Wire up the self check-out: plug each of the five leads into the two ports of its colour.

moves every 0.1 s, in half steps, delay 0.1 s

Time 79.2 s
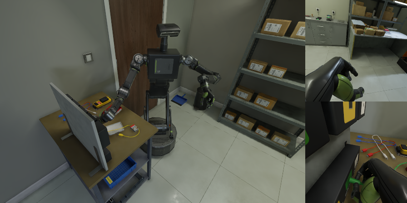C537 R388716439462583460427499568001t516535606i518557609m507545563r489543556l478542551e442677515 L601667464459571443419500559020t515477624i515429625m507456574r490460566l478461559e650658558

R492494491
R492494488
hold
hold
R497496495
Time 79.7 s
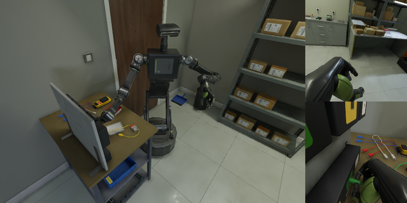C537 R388716439462584460427499568001t516535606i518557609m507545563r489543556l478542551e442676515 L601667464459571443419500559020t515477624i515429625m507456574r490460566l478461559e650658558

R497496497
R499498502
R499498504
hold
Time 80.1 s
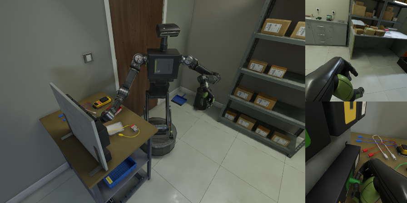C537 R388716439462583460427500568001t516535606i518557609m507545563r489543556l478542551e441677515 L601667463459571443419500559020t515477624i515429625m507456574r490460566l478461559e650658558

hold
R500498503t504511495i503487492
Rt501504499i501495498
R500496503t500499500i500501500
Rt499496501i499503500
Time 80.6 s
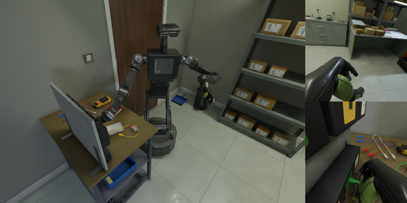C537 R388716439462583459427500568001t517535607i518557609m507545563r489543556l478542551e441678516 L601667463459571443419500559020t515477624i515429625m507456574r490460566l478461559e650658558

Rt499495501i499505500
Rt500493499i499511499m500499505r500498503l501498503
Rt501495501i499508499m500498507r500499503l500499503
Rt501498499m500498507r500498506l501498505
